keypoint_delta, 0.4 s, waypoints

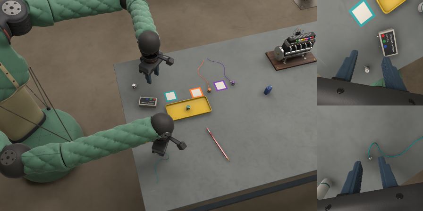R -18 1056 457, 0 100 0, -32 0 -95, 30. L -57 965 761, 2 100 0, -56 1 -83, 45. Camera 1108, -3 84 54, 100 3 0

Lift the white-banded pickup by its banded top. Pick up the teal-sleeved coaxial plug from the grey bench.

R500500500 L412522545542499489452500511
